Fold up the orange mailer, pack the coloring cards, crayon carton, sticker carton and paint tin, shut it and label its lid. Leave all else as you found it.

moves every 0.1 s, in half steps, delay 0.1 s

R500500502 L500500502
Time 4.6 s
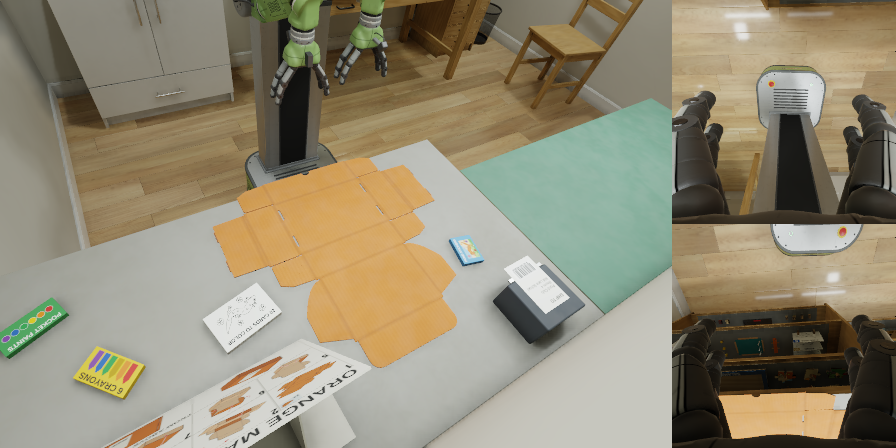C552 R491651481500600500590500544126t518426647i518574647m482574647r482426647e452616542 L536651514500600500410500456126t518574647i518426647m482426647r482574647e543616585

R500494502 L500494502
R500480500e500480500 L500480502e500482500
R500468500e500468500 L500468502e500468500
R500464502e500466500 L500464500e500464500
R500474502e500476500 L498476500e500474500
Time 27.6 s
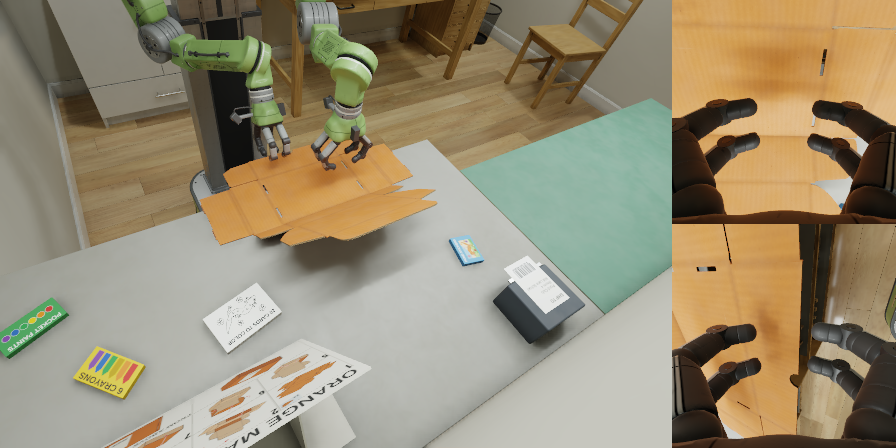C552 R477677439522589459457546578046t518469631i518531630m482531631r482469630e396634502 L519662420500600502587499549047t518531630i518469631m482469631r482531631e500610493

L498572504
R500498500 L498552504
R510498481 L500538502
R521496464 L502532502
R521482466 L500528504i500499501r500500501
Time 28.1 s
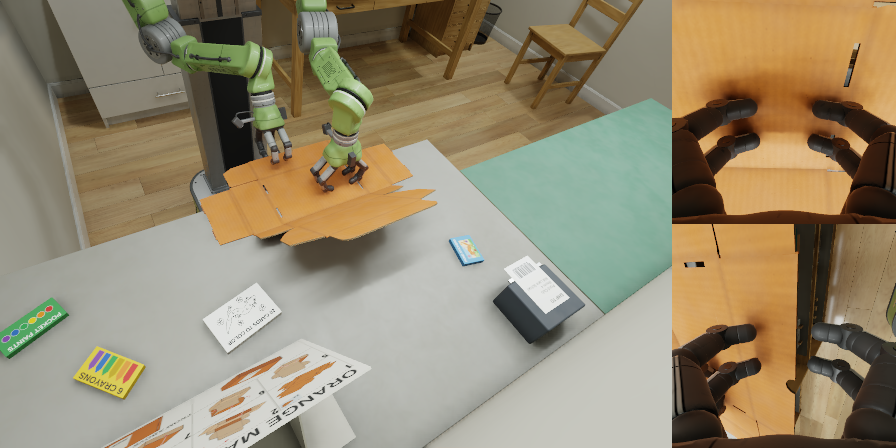C552 R478677437523588459458547578046t518469631i518531630m482531631r482469630e400634500 L519676419500600500587500549046t518532630i518470629m482470630r482531630e500614494

R514468475
R512456481i500499500m500500499 Lt500499502m500499502
R510450481 Li500499503
R514450475 Li500498503r500500502
R519452469502500500500i500496499m500496498 L499526508m500498503r500500503
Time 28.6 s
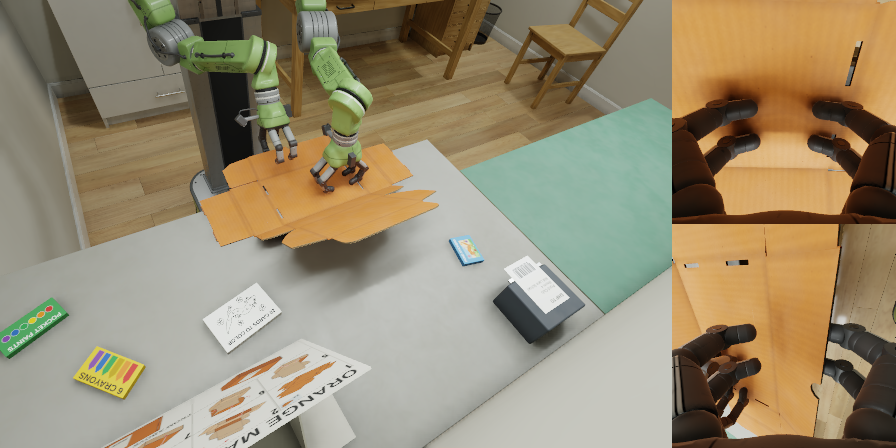C552 R481669431523588459457547578049t518469631i518534631m482534632r482469630e404633497 L519677419501600499587500549046t518531629i518470629m482470629r482531629e500614494

R523460462504500502500i500495499m500495498 Lt500499503i500498504
R528470456508500505500
R528482452509500507500i500494499m500494498 Li500498504m500497503
R530492450510500505500i500494498m500494498 Lt500500502i500497503
R528504450510500505500i500494498m500494498 Lm500497502r500501502
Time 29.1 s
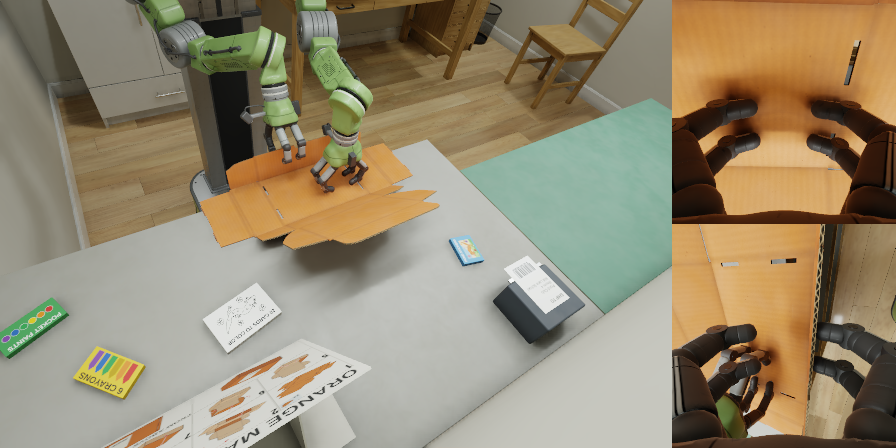C552 R487661420520591464456541580048t518469631i518533631m482533631r482469630e418627486 L519676419501600499587500549045t518530631i518469630m482470631r482530630e500614494

R526512452510500505500 Lt500501502i500497503
R524520456510500505500m500495499
R519522467508500505500 Lm500497502r500502502
R498500504498500500500
R477472538489500493500
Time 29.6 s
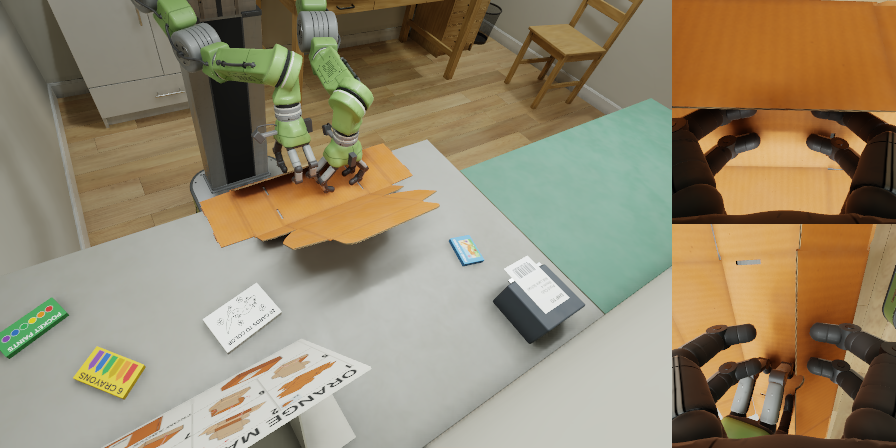C552 R492664411516595472454532583044t518469631i518529630m482530629r482469630e425624478 L519676419500600499587500549045t518530631i518469630m482470631r482530630e500614494

R456466549492500495500m500499501 Lm500496502
R443466539504502502500i500500501 Lt500502502
R430460516515500509500i500501501m500500501 Li500496504r500503502
R428454498523500514500i500502501m500501501
R454470494519500510500i500503501m500502501
